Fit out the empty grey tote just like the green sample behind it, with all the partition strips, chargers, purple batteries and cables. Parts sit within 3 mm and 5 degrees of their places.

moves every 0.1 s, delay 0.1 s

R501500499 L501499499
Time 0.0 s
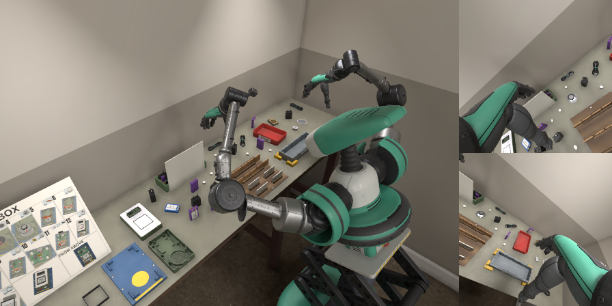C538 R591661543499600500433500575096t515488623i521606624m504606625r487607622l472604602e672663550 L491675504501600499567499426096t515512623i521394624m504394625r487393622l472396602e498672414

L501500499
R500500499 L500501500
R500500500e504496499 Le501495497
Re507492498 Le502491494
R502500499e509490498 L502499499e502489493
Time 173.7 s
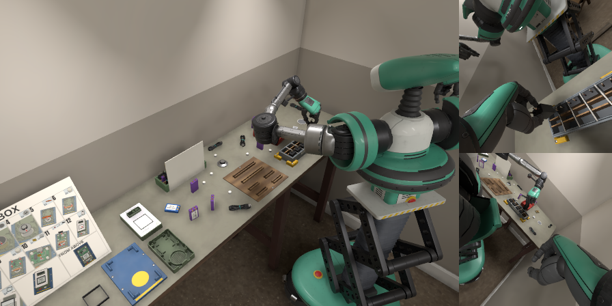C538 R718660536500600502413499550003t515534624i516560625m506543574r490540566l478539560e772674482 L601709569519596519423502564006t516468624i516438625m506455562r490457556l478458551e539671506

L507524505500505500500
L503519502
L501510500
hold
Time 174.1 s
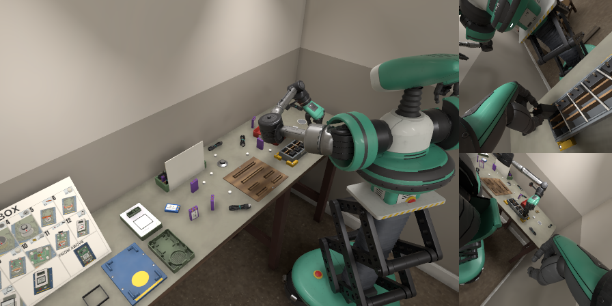C538 R718660536500600502413499550003t515534624i516560625m506543574r490540566l478539560e772674482 L604718571520596518427502569006t516468624i516438625m506455562r490457556l478458551e542674509

L499499500
hold
hold
L500501499502501499500
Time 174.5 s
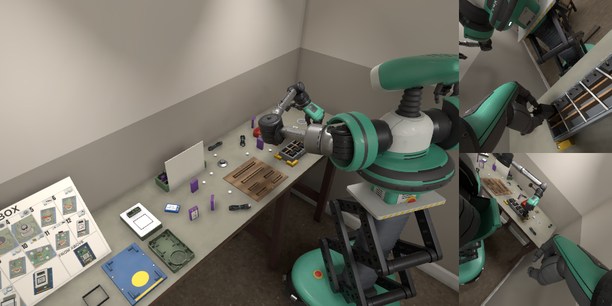C538 R718660536500600502413499550003t515534624i516560625m506543574r490540566l478539560e772674482 L604718571520596518427502568006t516468624i516438625m506455562r490457556l478458551e542674508

L501503498503501498500
L501504499
L501504499501500499500
L500505500
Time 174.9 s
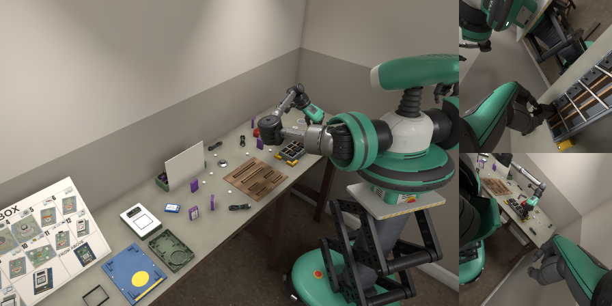C538 R718660536500600502413499550003t515534624i516560625m506543574r490540566l478539560e772674482 L604720571522595521428502569006t516468624i516438625m506455562r490457556l478458551e541675507

L500505500
L500505500
L500505500
L500505500
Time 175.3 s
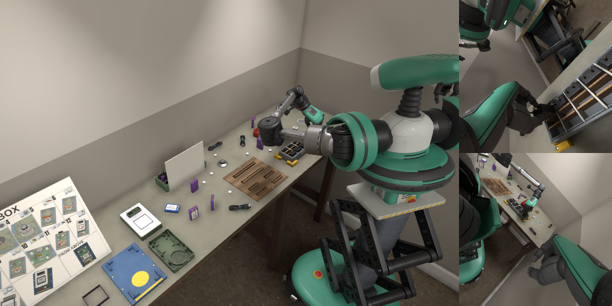C538 R718660536500600502413499550003t515534624i516560625m506543574r490540566l478539560e772674482 L604722571522595521428502569006t516468624i516438625m506455562r490457556l478458551e541676507

L500505500
L500505499
L500505499e500498500
L500505500
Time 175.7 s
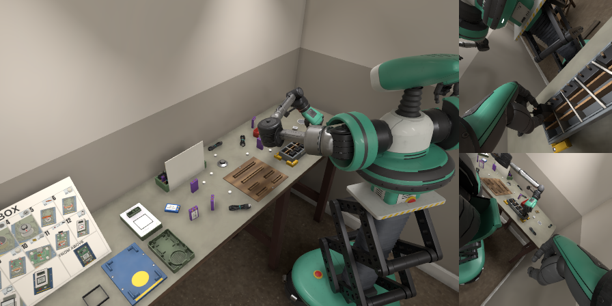C538 R718660536500600502413499550003t515534624i516560625m506543574r490540566l478539560e772674482 L604724570522595521428502569006t516468624i516438625m506455562r490457556l478458551e541677507

L500505500
L501506499
L500505500
L500505500
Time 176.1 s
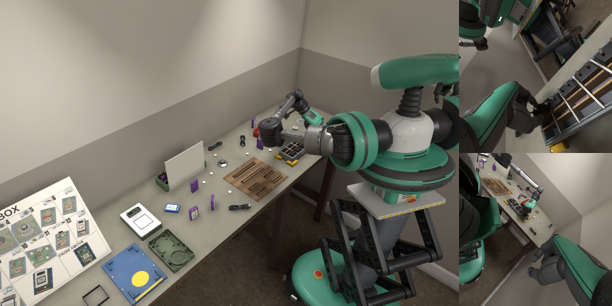C538 R718660536500600502413499550003t515534624i516560625m506543574r490540566l478539560e772674481 L604727570522595521428502569006t516468624i516438625m506455562r490457556l478458551e542677506

L500505500
L500505500
L500505500
L500500500
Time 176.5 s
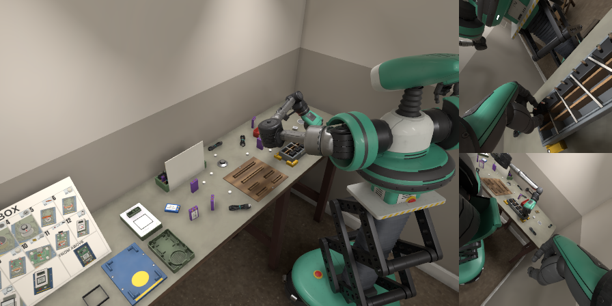C538 R718660536500600502413499550003t515534624i516560625m506543574r490540566l478539560e772674481 L604729571522595521428502569006t516468624i516438625m506455562r490457556l478458551e542678506

hold
hold
hold
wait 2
Lt502484495
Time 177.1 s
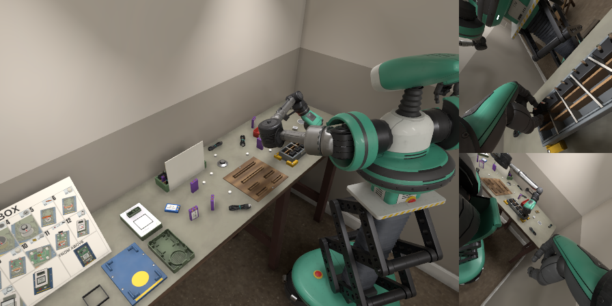C538 R718660536500600502413499550003t515534624i516560625m506543574r490540566l478539560e772674481 L604729571522595521428502569006t516468624i516438625m506455562r490457556l478458551e542678506

Lt501492498i501508498
L500500499t500501500i500499500
hold
Lt500501500i500498500
Lt500501500i500497500
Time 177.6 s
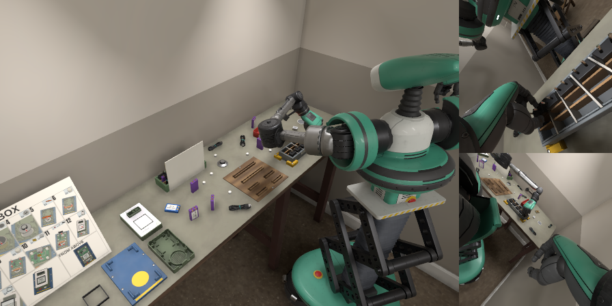C538 R718660536500600502413499550003t515534624i516560625m506543574r490540566l478539560e772674481 L604729570522595521428502569009t516471624i516438625m506455562r490457556l478458551e542678506

Li500496500
Lt500501499
Li500495501
L500492500
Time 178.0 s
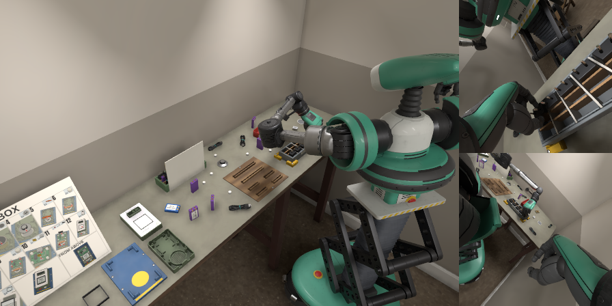C538 R718660536500600502413499550003t515534624i516560625m506543574r490540566l478539560e772674481 L604729570522595521428502569011t516472624i516437624m506455562r490457556l478458551e542678506

L501481500i499495501
L494472499500496501500i499499500m500501502r500501502l500501501
L482470497499490501500i499501500m500501507
L467476496497480502500t500501501m500501508r500502506l501502505
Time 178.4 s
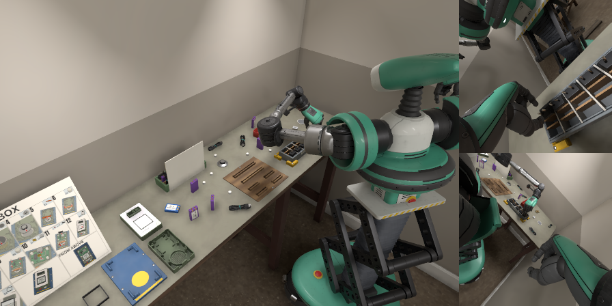C538 R718660536500600502413499550003t515534624i516560625m506543574r490540566l478539560e772674481 L601719570520595522423501564013t516472624i515433625m506456565r490458557l478459552e539675504

L454487494494470503500m500501507r500501504l501501504e475487466
L449495494493464503500t499501501m500499504e475487461
L450497494493462502500m500500502r500500502l500500502
L453498494492462502500m500500502r500500502
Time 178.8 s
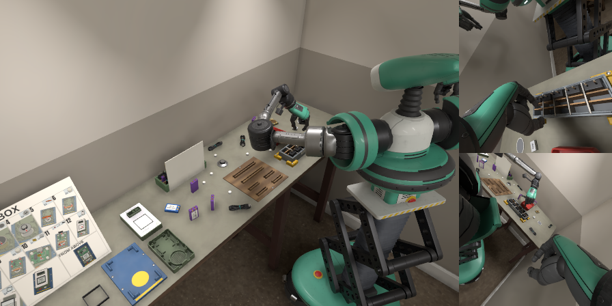C538 R718660536500600502413499550003t515534624i516560625m506543574r490540566l478539560e772674481 L582715568506598520403501526013t515473625i515433626m507456571r490459561l478460556e531671493

L454498495492462501500m500500502r500500502l500500502
L454498495492462499500r500500502
L453498495493462498500m500500502r500500502l501500502
L452498495494465498500r500500502
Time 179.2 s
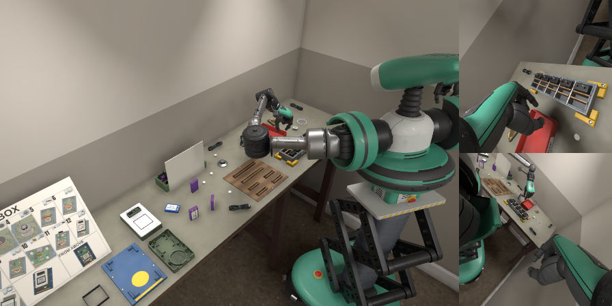C538 R718660536500600502413499550003t515534624i516560625m506543574r490540566l478539560e772674481 L562715566498600508405501469013t515473625i515433626m507456573r490459564l478460558e524667477

L454498495495469498500
L459500496496475498500r500501501
L465504496497482498500
L476508497498489498500
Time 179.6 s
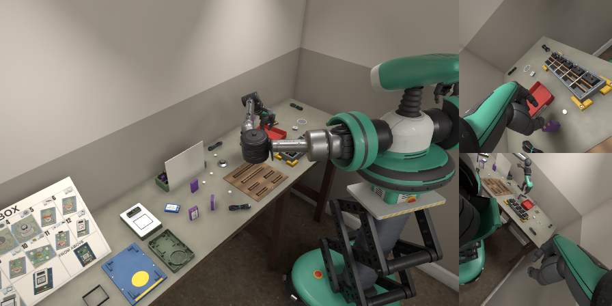C538 R718660536500600502413499550003t515534624i516560625m506543574r490540566l478539560e772674481 L543715563499600500427499432013t515473625i515433626m507457574r490460566l479461559e522664467

L488512499
L497511499
hold
L501501500
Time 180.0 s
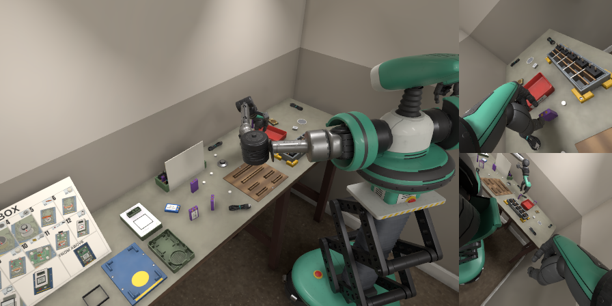C538 R718660536500600502413499550003t515534624i516560625m506543574r490540566l478539560e772674481 L538719563501600499431500427013t515473625i515433626m507457574r490460566l479461559e522665465

L500500500
L500500500
L500502500e500497499
L500506500500499500500e500498500
L500510501e500500501
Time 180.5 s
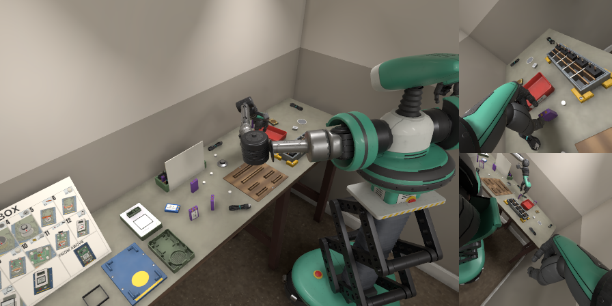C538 R718660536500600502413499550003t515534624i516560625m506543574r490540566l478539560e772674481 L538719563500600499431499428013t515473625i515433626m507457574r490460566l479461559e522664465

L501513501500499501500
L501512500500499501500
L500512500500499500500
L500510500500499500500
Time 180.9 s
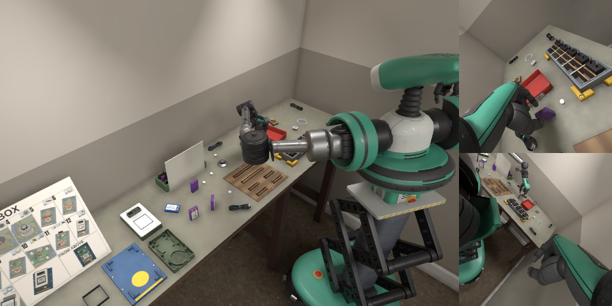C538 R718660536500600502413499550003t515534624i516560625m506543574r490540566l478539560e772674481 L539724563500600499432499426013t515473625i515433626m507457574r490460566l479461559e522665465

L500507499
L500504499
hold
L500500500
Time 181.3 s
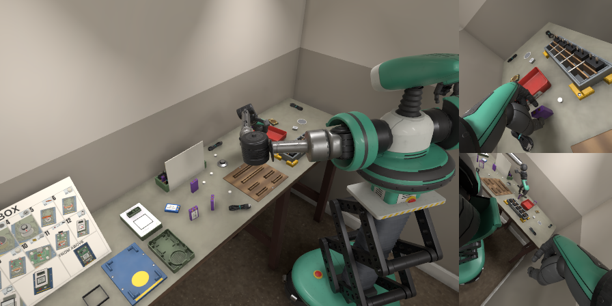C538 R718660536500600502413499550003t515534624i516560625m506543574r490540566l478539560e772674481 L539728563500600499433499426013t515473625i515433626m507457574r490460566l479461559e522665465

hold
Lt500498500i500501500
Lt500494500i500505500
hold
Lt500494500i500506500
Lt500494500i501506500
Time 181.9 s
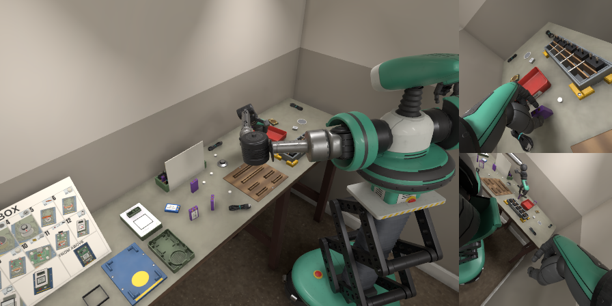C538 R718660536500600502413499550003t515534624i516560625m506543574r490540566l478539560e772674481 L539728563500600499433499426006t515468625i515438626m507457574r490460566l479461559e523665465

Lt500495500i501506500
Lt500494500i501506500
Lt500496498i500505498m500500499
Lt501490496i501510496m500500497r500499498l500500498
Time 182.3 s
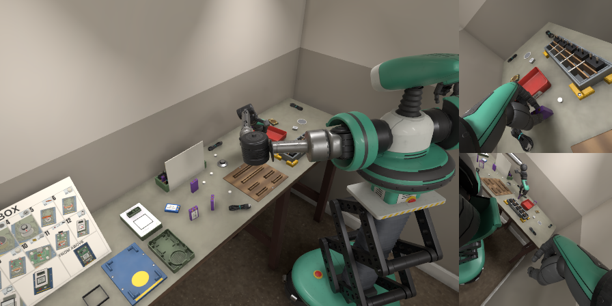C538 R718660536500600502413499550003t515534624i516560625m506543574r490540566l478539560e772674481 L539728563500600499433499426001t515465625i516441626m507457574r490460566l479461559e522665465

Lt502485494i503515494r500500497
Lm500500497l501500497
L500496500m500500497r500500497
L500492500m500500497r500500497l501499498
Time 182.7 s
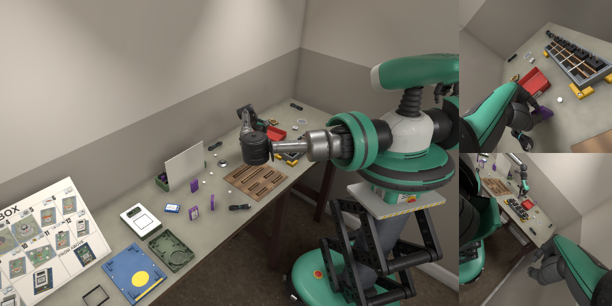C538 R718660536500600502413499550003t515534624i516560625m506543574r490540566l478539560e772674481 L538728563500600499433499426000t515464624i517442626m507456571r490460563l479461557e522665465

L500487500m500500497l500500498
L500484500m500500497r500500497l500500498
L501484500
L501485500m500500497r500499497l500499498
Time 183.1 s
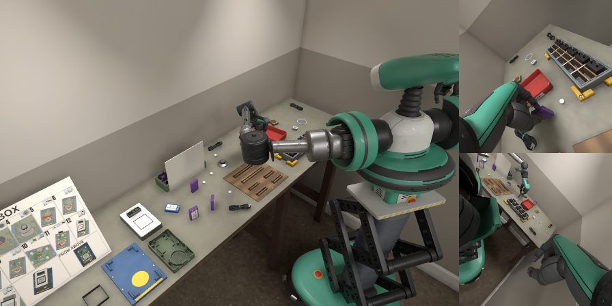C538 R718660536500600502413499550003t515534624i516560625m506543574r490540566l478539560e772674481 L538723563500600499433499426000t515464624i517442626m507456568r490460561l479460555e522664465

L500488500
L499491500m500500497r500499498l500499498
L500494500
hold
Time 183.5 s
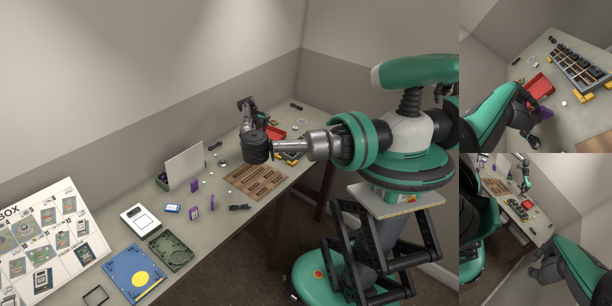C538 R718660536500600502413499550003t515534624i516560625m506543574r490540566l478539560e772674481 L539718563499600499433499426000t515464624i517442626m507456565r490459558l479459552e522663464

Lt502486495m500499499r500499499l500499499
hold
hold
L503495498500502500500t503486495r499499499
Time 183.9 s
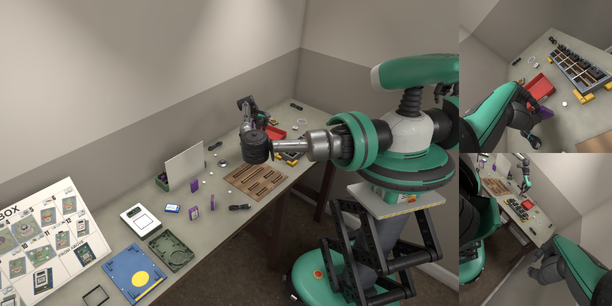C538 R718660536500600502413499550003t515534624i516560625m506543574r490540566l478539560e772674481 L539717563500600499433499426000t515464624i517442626m507456563r490458557l478458551e522663464

L508487495500507500500
L514485492500516500500
L520490488501525500500
L523494487501533499500
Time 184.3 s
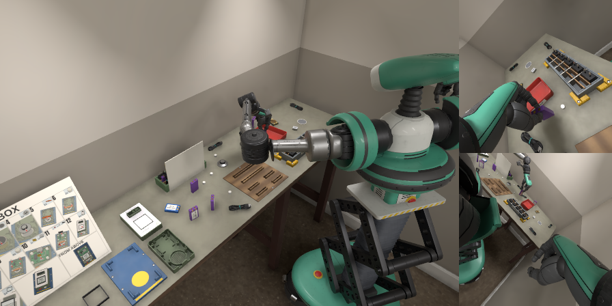C538 R718660536500600502413499550003t515534624i516560625m506543574r490540566l478539560e772674481 L542713561499600499425499434000t516464624i517442626m507455563r490458556l478458551e522663465

L524496486500538499500
L523497486500540499500e503504522
L523496487500540499500e504503524
L523496487500540499500e505503526
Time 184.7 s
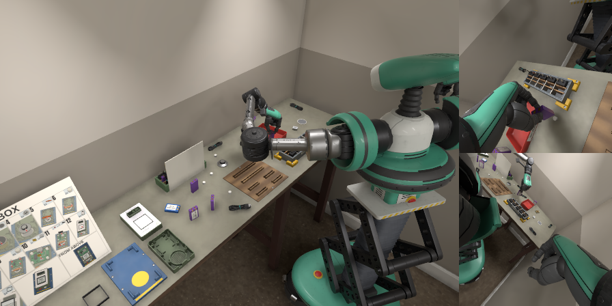C538 R718660536500600502413499550003t515534624i516560625m506543574r490540566l478539560e772674481 L552711555501600501402501482000t516464624i517442626m507455563r490458556l478458551e523665471

L523497487500540499500
L523497487499538499500
L523498488499534499500
L522502488499528499500
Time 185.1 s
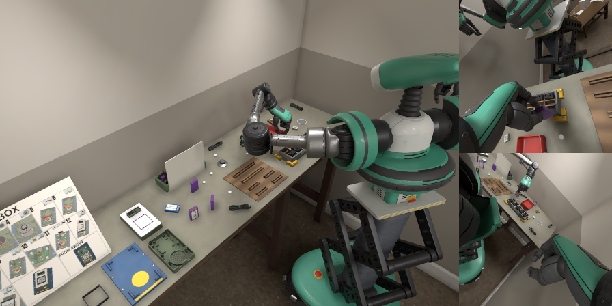C538 R718660536500600502413499550003t515534624i516560625m506543574r490540566l478539560e772674481 L562710549503600500408502539000t516464624i517442626m507455563r490458556l478458551e525666481

L520507488499522499500
L514512492499513500500
L507515496500505500500
L502512499
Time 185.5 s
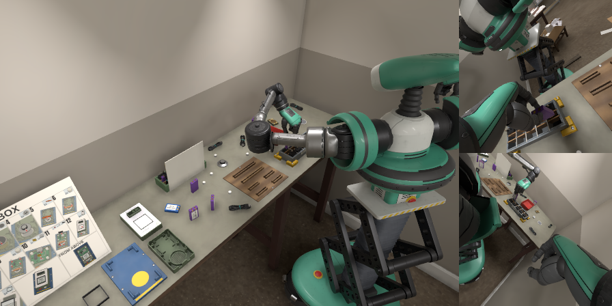C538 R718660536500600502413499550003t515534624i516560625m506543574r490540566l478539560e772674481 L570712544504600499425504567000t516464624i517442626m507455563r490458556l478458551e528669486

L500506500
hold
hold
hold
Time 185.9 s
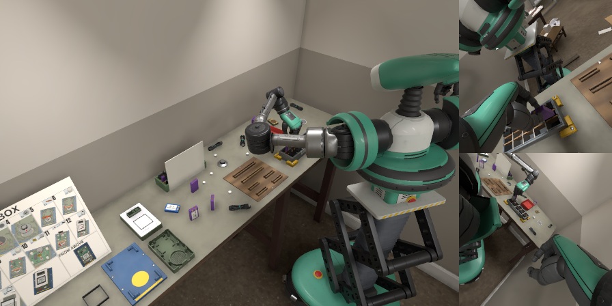C538 R718660536500600502413499550003t515534624i516560625m506543574r490540566l478539560e772674481 L570716544504600499426504567000t516464624i517442626m507455563r490458556l478458551e528670486

L500500500500501499500
L500501499499502497500
L501502499499502497500
L500504500
L500504500e500498501
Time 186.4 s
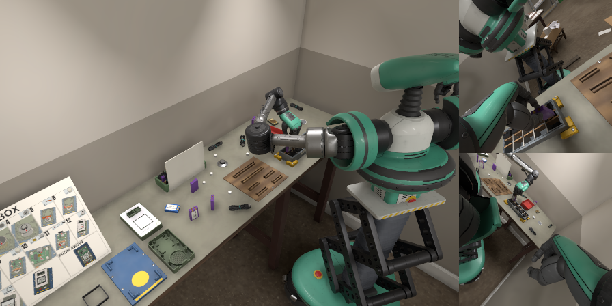C538 R718660536500600502413499550003t515534624i516560625m506543574r490540566l478539560e772674481 L570716544507600498428507569000t516464624i517442626m507455563r490458556l478458551e528670486

L500505500
L500504500
L500505500t503487496i501515494r500499500
L500505500
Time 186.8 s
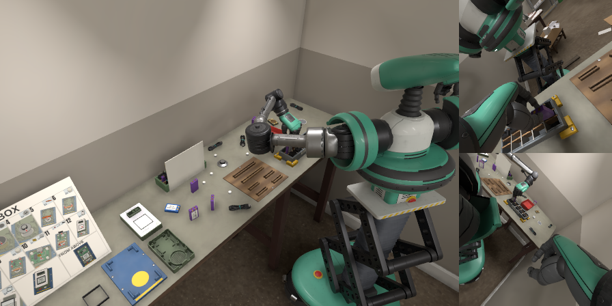C538 R718660536500600502413499550003t515534624i516560625m506543574r490540566l478539560e772674481 L570719544507600498428507569000t516464624i517442626m507455563r490458556l478458551e528670487

L500505500
L500505500
L500505500
L500505500
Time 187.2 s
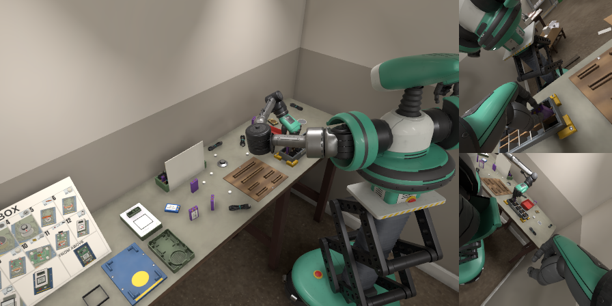C538 R718660536500600502413499550003t515534624i516560625m506543574r490540566l478539560e772674481 L570721544507600498428507569000t517464624i516443625m507455563r490457556l478458551e528671487

L500505499
L500505499
L500505500
L500505500
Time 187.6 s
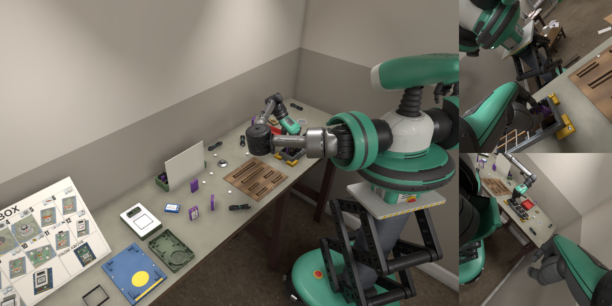C538 R718660536500600502413499550003t515534624i516560625m506543574r490540566l478539560e772674481 L570723544507600498428507569000t517464624i516443625m507455563r490457556l478458551e528672486

L500505500t501485495
L500505500
L500505500
L500504500
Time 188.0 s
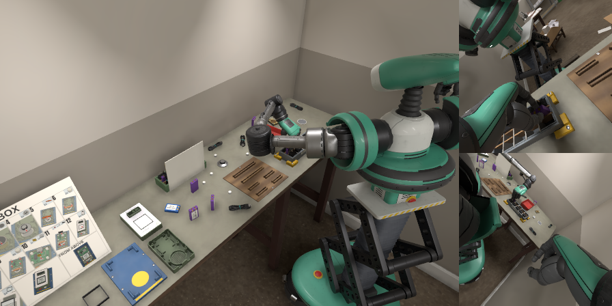C538 R718660536500600502413499550003t515534624i516560625m506543574r490540566l478539560e772674481 L570726544507600498428507569000t517464624i516443625m507455563r490457556l478458551e529673487

L500500500
hold
hold
hold
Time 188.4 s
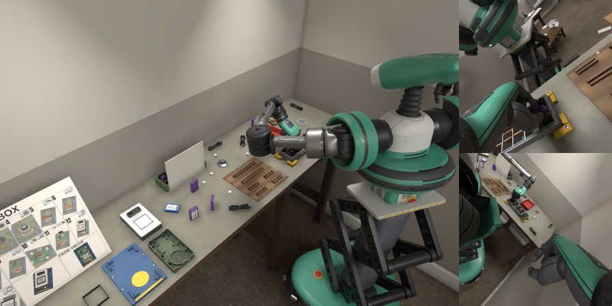C538 R718660536500600502413499550003t515534624i516560625m506543574r490540566l478539560e772674481 L570726544507600498428507569000t517464624i516443625m507455563r490457556l478458551e529673487

hold
Lt500486496
Lt500487496i502514495
Lt500493498i501507498
Lt501500500i500499500
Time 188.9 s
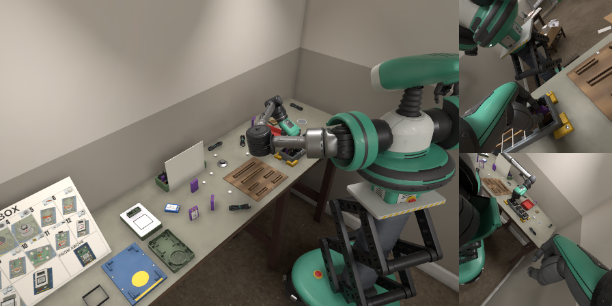C538 R718660536500600502413499550003t515534624i516560625m506543574r490540566l478539560e772674481 L570726544507600498428507569000t516464625i516443625m507455563r490457556l478458551e529673487

Lt501501500
Lt501502500i500499500
Lt501502500i500498500
Lt500502500
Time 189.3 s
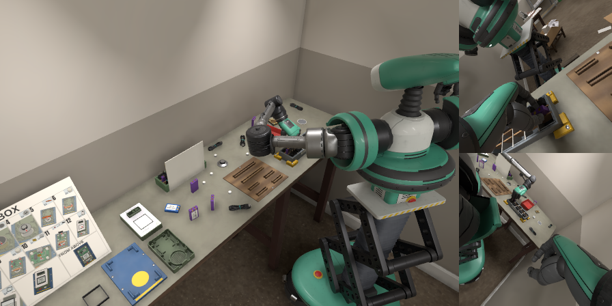C538 R718660536500600502413499550003t515534624i516560625m506543574r490540566l478539560e772674481 L570726544507600498428507569003t517467625i516441626m507455563r490457556l478458551e529673487

Li500497500
Li499497500
hold
Li499497500
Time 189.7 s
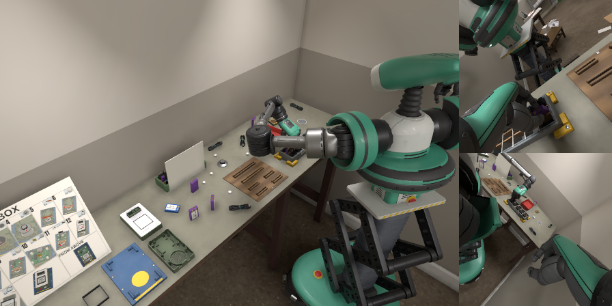C538 R718660536500600502413499550003t515534624i516560625m506543574r490540566l478539560e772674481 L570726544507600498428507569006t517468625i516439625m507455563r490457556l478458551e529673487

L500492500
L499480502500498500500
L494477511500489500500i500501500m500500503r500502503l501502502
L487483522500476501500t499501499i500501500m500500505r500503504l500501503
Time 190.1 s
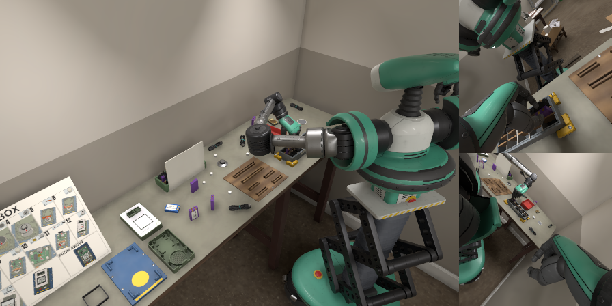C538 R718660536500600502413499550003t515534624i516560625m506543574r490540566l478539560e772674481 L570721545507600498426506567007t517468625i515437625m507455563r490457556l478458551e528672487

L483490529500466501500m500503506r500502507l501502506
L483494530500461501500m499501506l500500504
L484497529500459501500t499500500m499499504r500500504l500501502e495495488
L485498527500458501500m500499504r500500502l500500502e494493485
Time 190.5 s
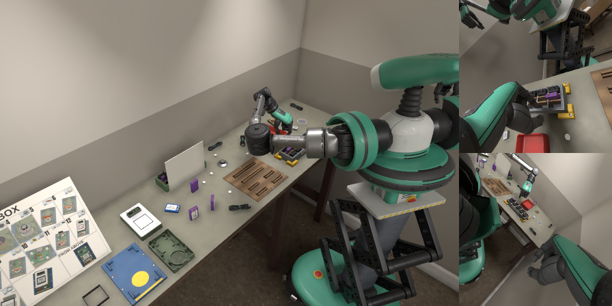C538 R718660536500600502413499550003t515534624i516560625m506543574r490540566l478539560e772674481 L562717559505600501401505514007t516469624i515437625m506457570r490459563l478460557e527670484

L486498525501458501500m500500502r500500502
L487498524501458501500m500500502r500500502
L487498523500458501500m500500502l500500501
L488498523500457501500
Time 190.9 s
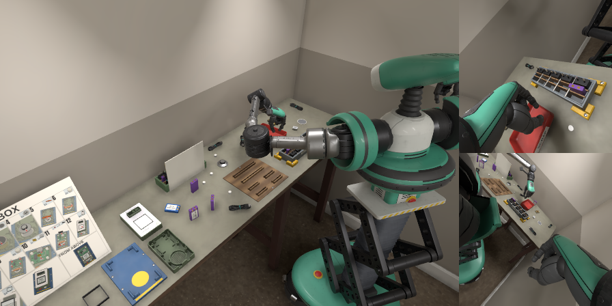C538 R718660536500600502413499550003t515534624i516560625m506543574r490540566l478539560e772674481 L557716568502600502408503461007t515469624i515437625m506457573r490460565l478460558e525668479

L488499522501457500500
L488498522501458500500l501500501
L489498522500458500500e499493500
L489498522500458501500
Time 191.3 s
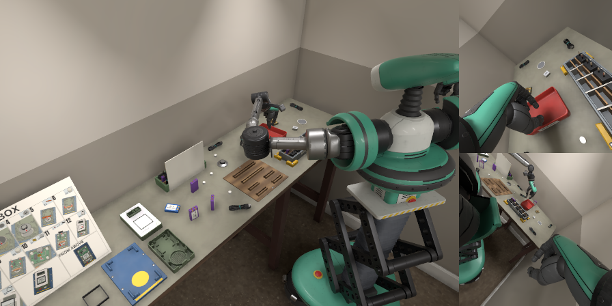C538 R718660536500600502413499550003t515534624i516560625m506543574r490540566l478539560e772674481 L551716579500600501456501410006t515469624i515437625m507457574r490460566l479460559e524666475

L489498523500458501500l500501501
L489498524500458500500
L488499524500458500500
L487499524500458501500
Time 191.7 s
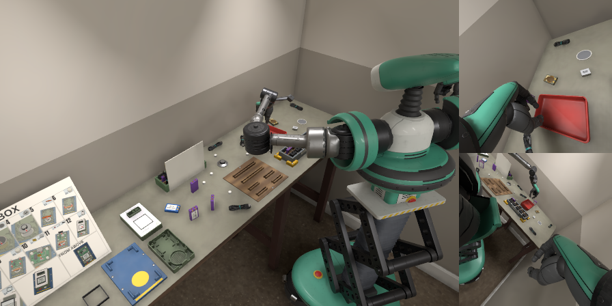C538 R718660536500600502413499550003t515534624i516560625m506543574r490540566l478539560e772674481 L547715588500600500509500400006t515469624i515437625m507457574r490460566l479461560e525666480

L487498526500458501500
L486498527500458501500e520500543
L486499527500460501500e524498545
L486498527500463501500e529498545
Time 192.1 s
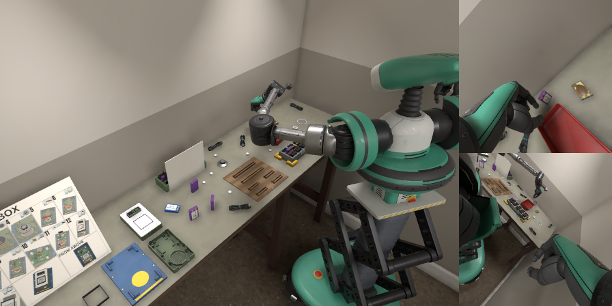C538 R718660536500600502413499550003t515534624i516560625m506543574r490540566l478539560e772674481 L540715599500600499565499424006t515469624i515438625m507457574r490460566l478461560e531667495

L486500526500468500500
L487502525500473500500
L490508518500482501500
L495512510500491502500
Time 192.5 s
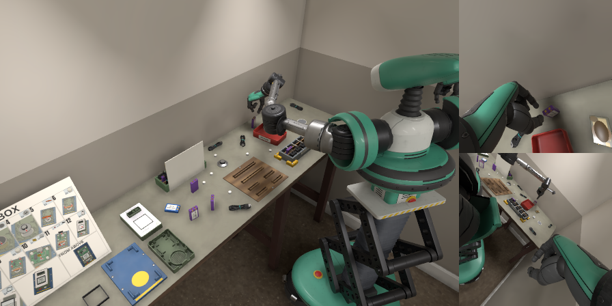C538 R718660536500600502413499550003t515534624i516560625m506543574r490540566l478539560e772674481 L535715610501600499591498460006t515469624i515438625m507457574r490460566l478461560e545666513

L498512503
hold
hold
hold
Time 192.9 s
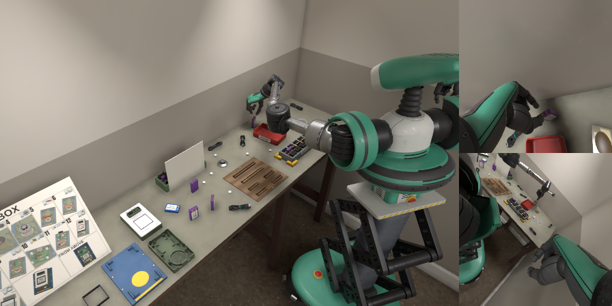C538 R718660536500600502413499550003t515534624i516560625m506543574r490540566l478539560e772674481 L534719611500600499593500464006t515469624i515438625m507457574r490460566l478461560e549668517

L501500501t500501500i500499500
L500504501t500503500i500497500
L500508501
L500512500
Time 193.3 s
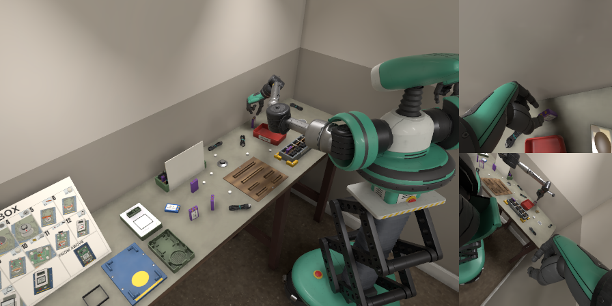C538 R718660536500600502413499550003t515534624i516560625m506543574r490540566l478539560e772674481 L534720612500600499593500464009t515470624i515436625m507457574r490460566l478461560e550668517

L500513500500501499500
L500512500
L500510500
L500509500
